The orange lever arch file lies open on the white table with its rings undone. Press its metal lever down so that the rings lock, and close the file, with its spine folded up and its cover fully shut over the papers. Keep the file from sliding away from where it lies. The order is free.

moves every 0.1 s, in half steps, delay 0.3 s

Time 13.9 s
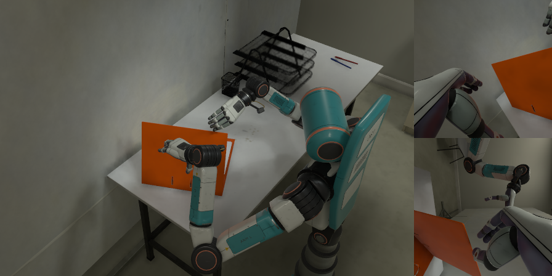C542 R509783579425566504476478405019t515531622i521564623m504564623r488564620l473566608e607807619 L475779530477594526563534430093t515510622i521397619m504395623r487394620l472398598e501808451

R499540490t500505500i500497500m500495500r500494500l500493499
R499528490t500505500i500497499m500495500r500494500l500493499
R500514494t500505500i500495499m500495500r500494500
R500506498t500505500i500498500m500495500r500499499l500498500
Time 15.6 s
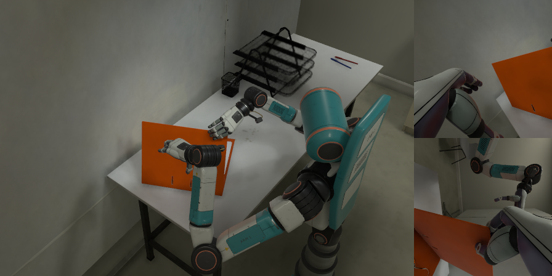C542 R509794577425566503477478405000t515542621i521555621m504555623r488555619l472552607e611813617 L475779529477594525563534430093t515510622i521397619m504395623r487394620l472398598e501808451

R502498498
R500496496
R499488490500498500500t501514494r500498499
R499480486
R499472484502496502500
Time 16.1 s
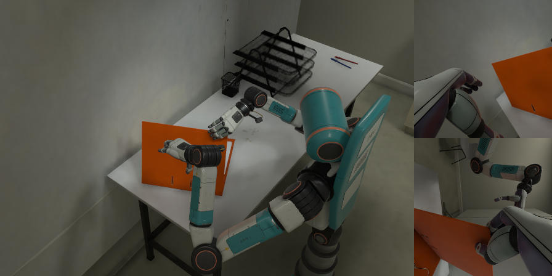C542 R509794577425566503477478405000t515542622i521555621m504555623r487555619l472552607e611813617 L475779529477594525563534430093t515510622i521397619m504395623r487394620l472398598e501808451

R499462486502496502500
R502458494
R502458504500498500500
R505464522500500500500
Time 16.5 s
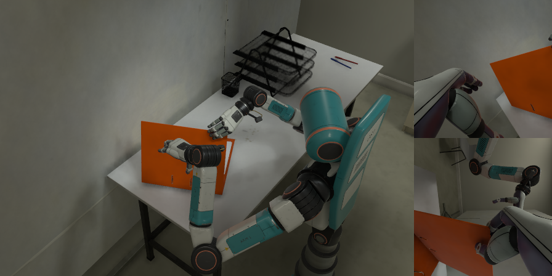C542 R508791574425566502479479405000t515542622i521555621m504555623r487554619l472552607e608811617 L475779529477594525563534430093t515510622i521397619m504395623r487394620l472398598e501808451

R509470540498504500500
R514480561494506500500
R517490581488506501500
R520508597480508501500
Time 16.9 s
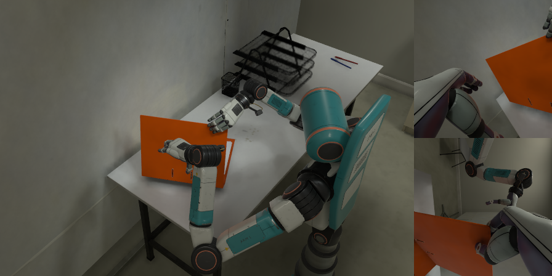C542 R508783575425566502480479404000t515542622i521555621m505555623r487555619l472552607e605806618 L475779529477594525563534430093t515510622i521397619m504395623r487394620l472398598e501808451

R523522607474508502500
R523536611470506502500
R523544609470506502500
R520554601470506502500
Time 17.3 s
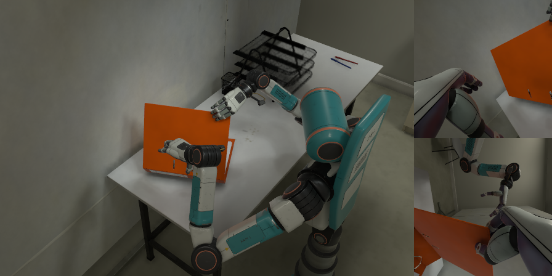C542 R512781592424565499476471408000t515542622i521555621m505555623r487554619l472552607e613807621 L475779529477594525563534430093t515510622i521397619m504395623r487394620l472398598e501808451

R518564595470506502500
R518574589470506502500
R517578579470506500500
R514584567472504496500
